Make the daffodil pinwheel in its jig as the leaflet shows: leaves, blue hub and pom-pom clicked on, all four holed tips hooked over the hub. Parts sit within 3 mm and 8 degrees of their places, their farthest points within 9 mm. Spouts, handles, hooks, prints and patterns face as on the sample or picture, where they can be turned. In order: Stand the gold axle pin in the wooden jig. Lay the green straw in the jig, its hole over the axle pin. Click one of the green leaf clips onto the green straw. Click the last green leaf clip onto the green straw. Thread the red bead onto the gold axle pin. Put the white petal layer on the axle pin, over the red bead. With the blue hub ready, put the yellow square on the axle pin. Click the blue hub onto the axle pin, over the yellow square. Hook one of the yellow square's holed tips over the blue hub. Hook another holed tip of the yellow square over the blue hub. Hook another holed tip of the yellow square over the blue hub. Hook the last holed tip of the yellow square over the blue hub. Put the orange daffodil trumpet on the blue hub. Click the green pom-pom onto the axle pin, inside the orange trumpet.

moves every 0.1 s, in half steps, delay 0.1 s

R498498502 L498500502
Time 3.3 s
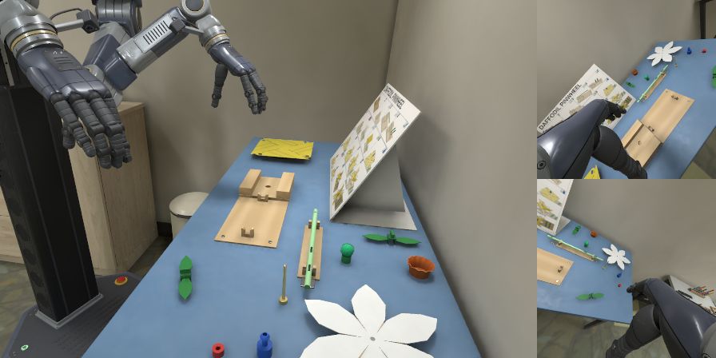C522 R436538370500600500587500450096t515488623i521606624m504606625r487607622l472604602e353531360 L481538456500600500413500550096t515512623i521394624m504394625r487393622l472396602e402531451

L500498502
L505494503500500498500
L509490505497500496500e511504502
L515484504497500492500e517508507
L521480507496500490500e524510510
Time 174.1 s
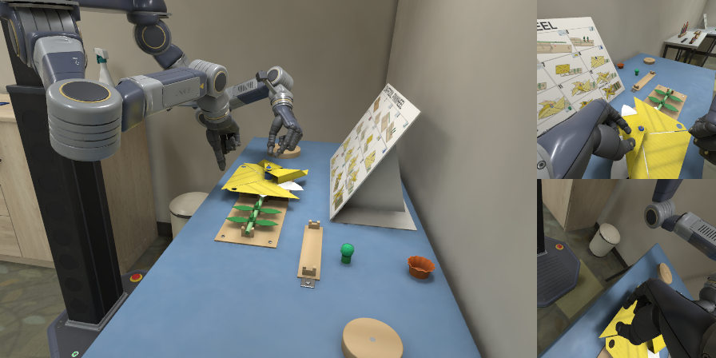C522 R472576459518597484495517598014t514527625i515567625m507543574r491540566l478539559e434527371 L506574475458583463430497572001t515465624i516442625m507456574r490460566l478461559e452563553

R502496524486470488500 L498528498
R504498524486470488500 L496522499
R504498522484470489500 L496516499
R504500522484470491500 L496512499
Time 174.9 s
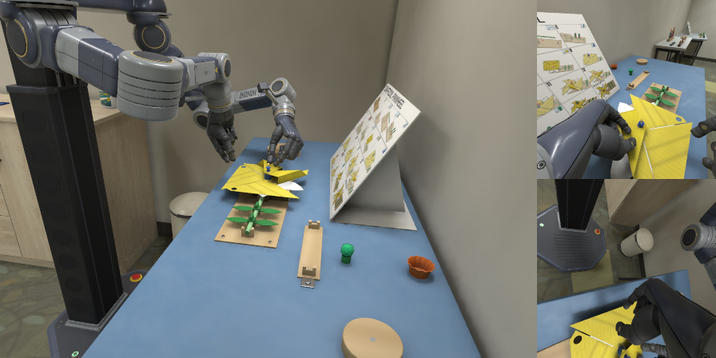C522 R476576470545586475456545578014t514527625i515567625m507543574r491540566l478539559e455516388 L506580474456582462435501576001t517465624i516442625m507456574r490460566l478461559e450565552

R500512520486474490500
R499522518488476492500
R496526511493484495500 Lt496500500
R494524503
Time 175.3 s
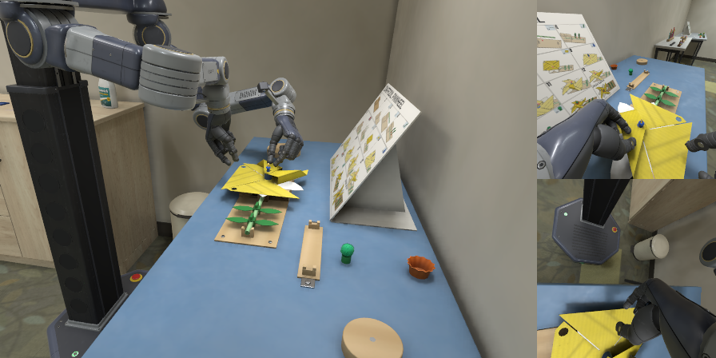C522 R476580474553581476446554565014t514527625i515567625m507543574r491540566l478539559e459516396 L506580474456582462435501576001t517464625i516442625m507456574r490460566l478461559e450565552

R494516499500500500500 L495508497
Lt495501499
hold
Li500500501
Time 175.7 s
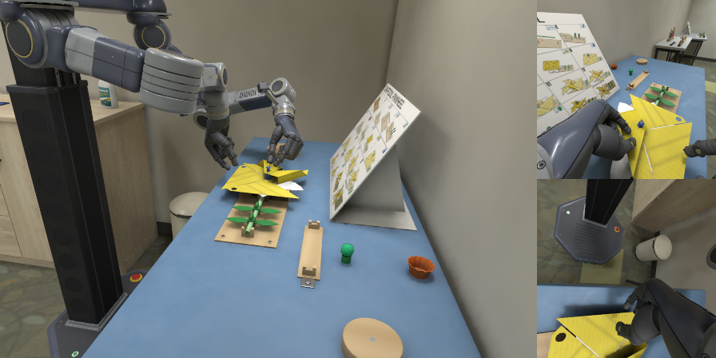C522 R475582474553581476446554565014t514527625i515567625m507543574r491540566l478539559e459517396 L506580474456582462435501576001t516465624i516442625m507456574r490460566l478461559e450565552

Lt497499500i500501500
L496508499502500500500t499493498i501506498m500500499r500500499l501500499
Lt500487497i502511496m500500497r500500497l501500497
Lt500489497
Lt497505502i499494502m500500501r500500501l500500501
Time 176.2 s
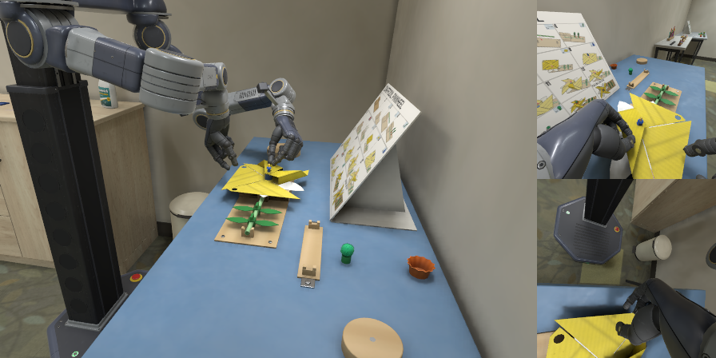C522 R475582474553581476446554565014t514527625i515567625m507543574r491540566l478539559e459517396 L506580474456582462435500576000t518459623i517448624m507456572r490460563l479461557e450565552

Lt496507502
Lt496508502
R500500500 Lt496508502i499494502r500500501
R504508497500502500500 Lt495508502i499493502
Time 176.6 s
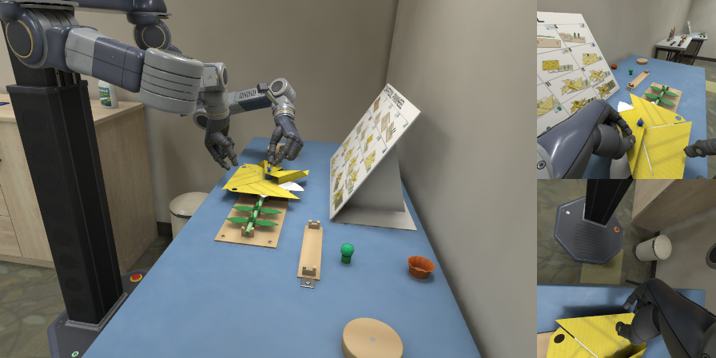C522 R476582474553581476446554565014t514527625i515567625m507543574r491540566l478539559e459517396 L506580474457582462435501576000t517461624i517446625m507456574r490460566l479461559e450565552

R507516495 Lt495508502
R513518493 Lt494508501i498493501
R517518495 Lt494509501
R518514497
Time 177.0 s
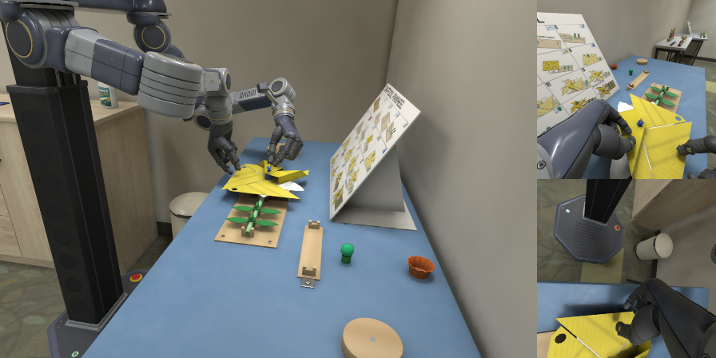C522 R478586472553581475447554565014t514527625i515567625m507543574r491540566l478539559e458519395 L506580474457582462435501576000t516463624i516442625m507456574r490460566l479461559e450565552

R518506497 Li499495501
R512492498 Lt494508501
R506480501
R507476503e504484501
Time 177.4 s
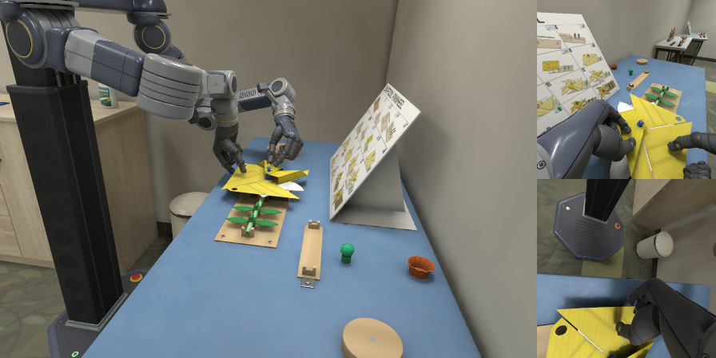C522 R481585472553581476447554565014t514527625i515567625m507543574r491540566l478539559e458519395 L506580474457582462435501576001t516465624i516441625m507456574r490460566l479461559e450565552

R511478502t500506500i500496500e505484503 Li499496501
R514478499502500500500t500504499i500496499e502486498 Lt494507502
R511478496504500501500t501507498i501493498m500500499r499500499l501500499 L496508501t494506502i499498501
R511480492513500504500t501509497i501491497m500500497r500500497l501500497 Li499499501
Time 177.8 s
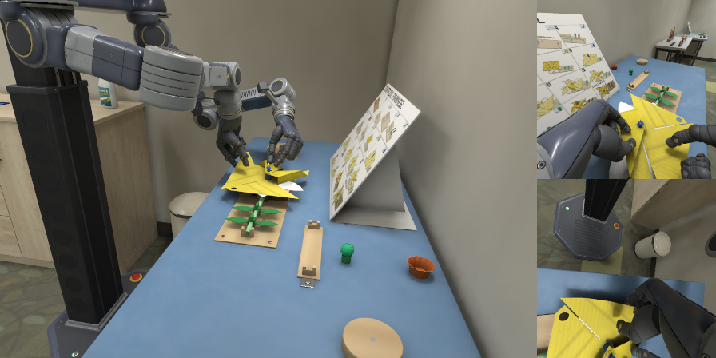C522 R484580472553582477447553566008t515532624i515565625m507543574r490540565l479539559e459515395 L506580474457582462435501576003t515466625i515439626m507456574r490460566l479461559e450565552

R508484490520498507500t501508498i501491498r500500497 Lt494506501
R506488491525496512500m500500497r500500497l501500497
R506492491529496515500t501504499i501496499m500500497r500500497l500500498 Li500500499
R506494491530498517500t500503499i500496499m500500497r500500497l500500498
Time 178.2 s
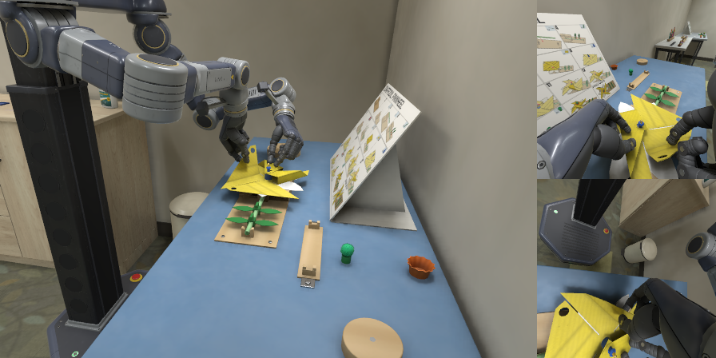C522 R486578471546589494441535573000t516540622i516557623m507543570r490540561l479539555e452521386 L506579474457582462435501576003t515466625i515440626m507456574r490460566l479461559e450565552

R506494491530500519500i500496499m500500497r500500497l500500498 Lt494505500i500501499
R508496490528500519500t500502500m500500497r500501497l500501498 Lt493505500i500501500
R508496488526500520500m500500497l500501498 Li500501500
R506496491521500516500t500503500m500500497e483524495 Lt493504500i500501500
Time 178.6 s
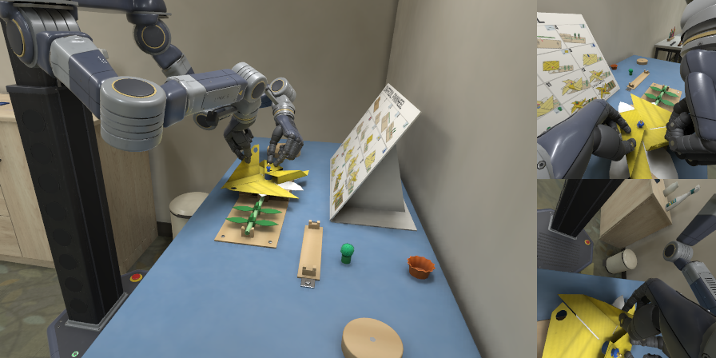C522 R487577469534593512438513577000t516541621i517555623m507544566r491540558l479540553e447527383 L506579474456582462435500576002t515466625i516441625m507456574r490460566l479461559e450565552

R505498493516500511500i500497499m500501498r499501499l500501499e489514498
R503500495509500506500m500501498l500501499
R500500500t500503499i501496499 Lt493503500
Rt500502500r500501499l500501499
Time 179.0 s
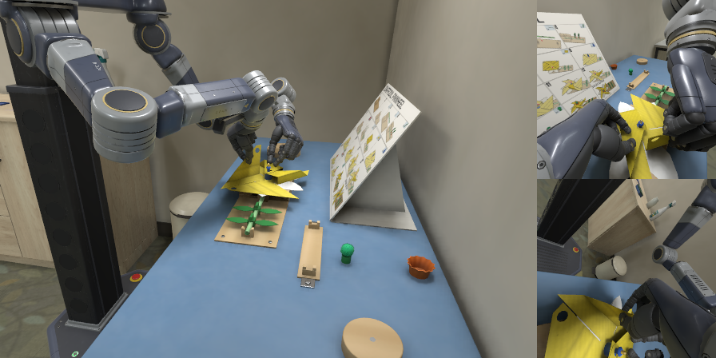C522 R488577468527594522438499578000t516542622i517555623m507545563r490541557l478541552e443532382 L506580474456582462435500576002t515466624i516441625m507456574r490460566l479461559e450565552

Rt500502499
Rt500503499r500501499
Rt500504499i500495499r500501499 Lt493503500
R502500498507500503500
R503500493516500507500 Lt493502500
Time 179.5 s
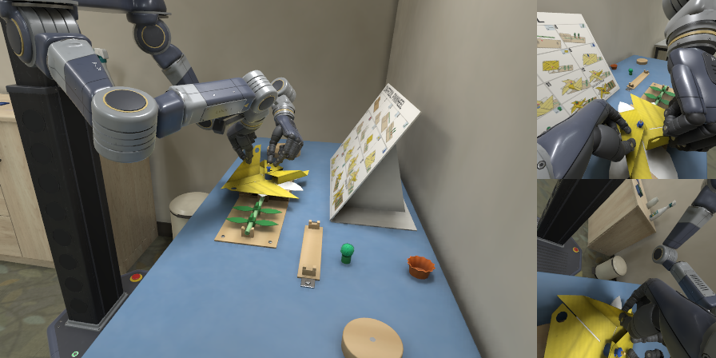C522 R488577469527594522437499578000t516542622i517555623m507545563r490543556l478542551e443532382 L506580474456582462435500576002t515466624i516441625m507456574r490460566l479461559e450565552

R506502491525500512500t500505498i501494498
R506502489529502515500
R506504489532502516500 Lt494502501
R506504491534502516500
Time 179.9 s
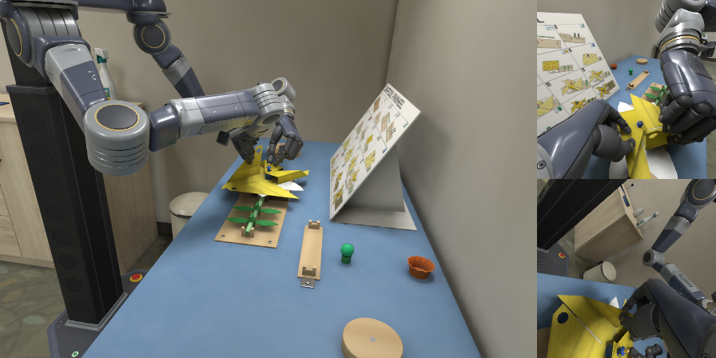C522 R489577467518590540439478576000t516543622i516555624m507545563r490543556l478542551e438541382 L506580474456582462435500576002t515465624i516441625m507456574r490460566l479461559e450565552

R504504491532504516500
R504506491531504515500e488528512
R506506491531504515500
R506508491532504516500
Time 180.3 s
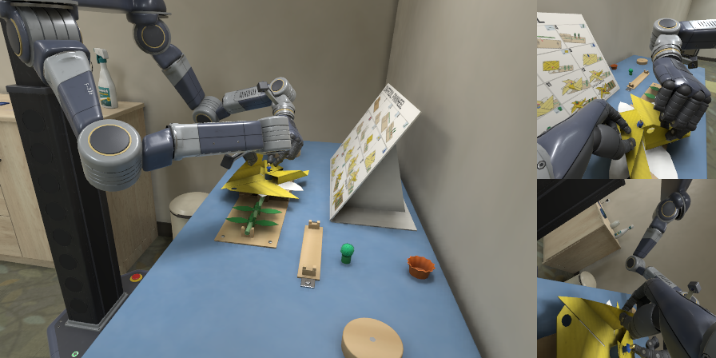C522 R489577466510580559445455570000t516543622i516555624m507545563r490543556l478542551e435546385 L506579474456582462435500576001t515465625i516441625m507456574r490460566l479461559e450565552

R505510493532504518500
R505510493530502517500 Lt494502499
R505512493523502514500
R505510495517500513500
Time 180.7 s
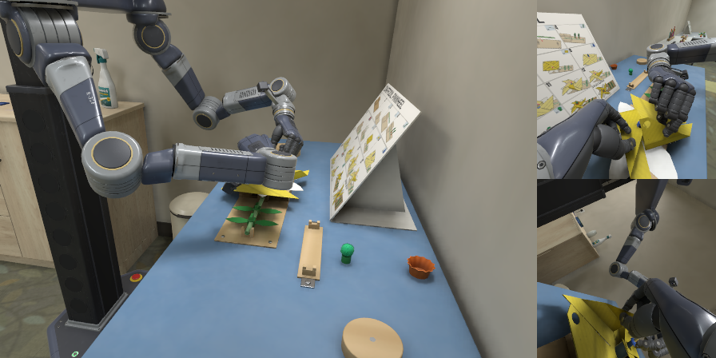C522 R491578464502562578455431556000t516543622i516555624m507545563r490543556l478542551e434553391 L506579474456582462435500576001t515465624i516441625m507456574r490460566l479461559e450565552

R504506497t501504499
hold
hold
hold
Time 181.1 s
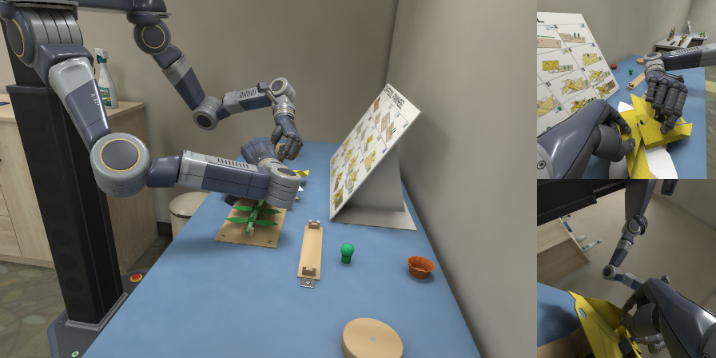C522 R491579463499558582458426552000t516543622i516555624m507545563r490543556l478542551e435553392 L506580474456582462435500576001t515465624i516441625m507456574r490460566l479461559e450565552

hold
R502504498496500501500t500503499i501496499 Lt494502501
R503506493492498500500t500501500i500497499
R503508493i500498499r500500501
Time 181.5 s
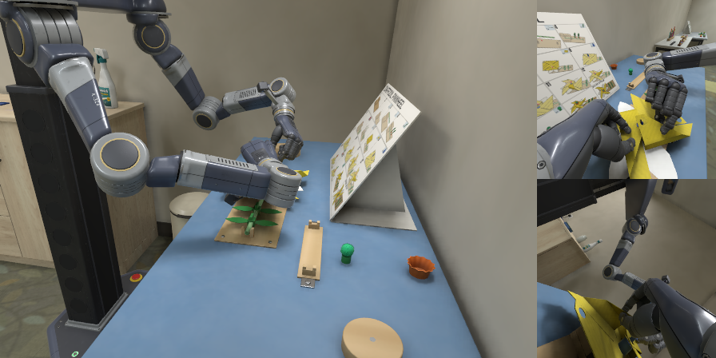C522 R492580463498560580458427554000t516542622i517555624m507545563r490543556l478542551e436552392 L506580474456582462435500576001t515465624i516441625m507456574r490460566l479461559e450565552

R502510498496500501500t500501500m500500501l501499501
R500512500t500501500i500499500m500500502r500500502l501499502
R498512500500500500500t499500500m500500503
R498510500r500499502
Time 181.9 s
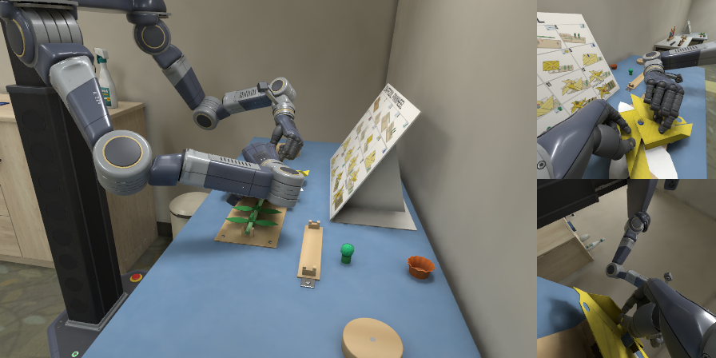C522 R492581462498562579458428555000t516541623i516557624m507544564r490542557l479541552e436552392 L506579474456582462435500576001t515465625i516441625m507456574r490460566l479461559e450565552

Rl500500501
R500504500m499500501l500499501
R502506498t499501499m499499502r500500501l500499501
hold
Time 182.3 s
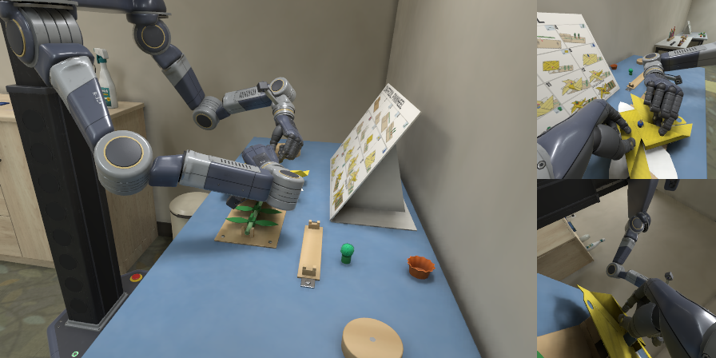C522 R492582462498561579458428555000t516540624i516559625m507544566r490542559l478541553e437552393 L506579474456582462435500576001t515465625i516441625m507456574r490460566l479461559e450565552

R502504500 Lt495503499
R502506498i501495499l501500501
Rr500500501
Rt499500500
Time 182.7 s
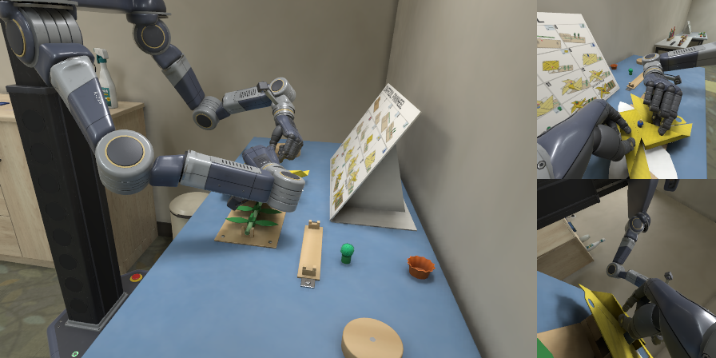C522 R492583461498561579458428555000t516540623i515561626m506543568r490542560l479540554e437552393 L506580474456582462435500576001t515465624i516441625m507456574r490460566l479461559e450565552

R499504504i501494498 Lt495502501
R497504507
R495504507e499498496
Rt500501500
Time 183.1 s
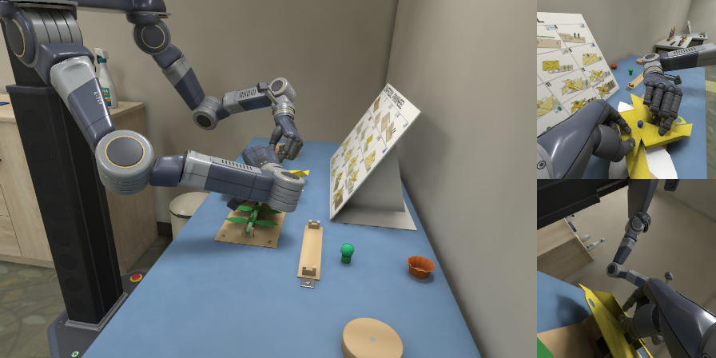C522 R492583462498561579458428555000t515540623i516561626m506544568r490542560l479540555e437552393 L506580474456582462435500576001t515465624i516442625m507456574r490460566l479461559e450565552

R498504502
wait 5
R498502502i500497499
Rt500499500i500499500
R498500502t500498500i500502500 Lt495503501
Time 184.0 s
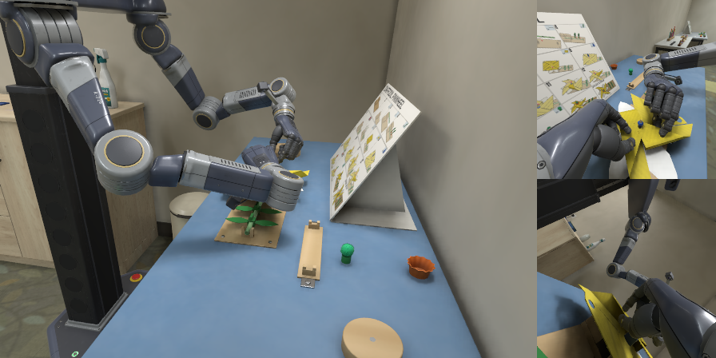C522 R492583462498561579458428555000t515540623i515561625m506544568r490542560l479540555e437552392 L506580474456582462435500576001t515465624i516442625m507456574r490460566l479461559e450565552

R498498502t500498500i500502500
R498496502
R498494502
R498492502
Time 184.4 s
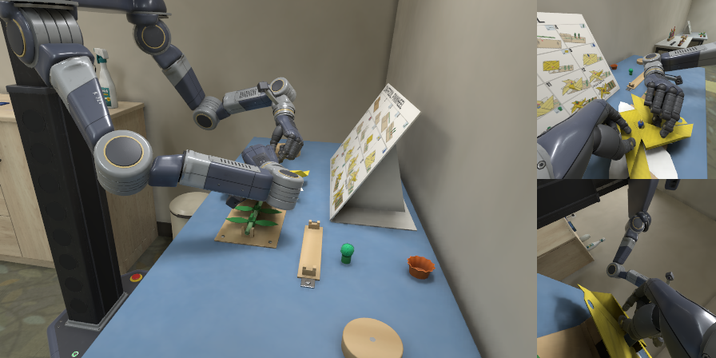C522 R492582463498561579458428555000t515538623i516562625m506544568r490542560l479540555e436552392 L506579474456582462435500576001t515465625i516442625m507456574r490460566l479461559e450565552

R498494498 Lt495503500
R496496491t500496501i500499500m500500502r500500502l500500502
R494496481t500495501r500498503
R493494473m500500502r500498503l500500503
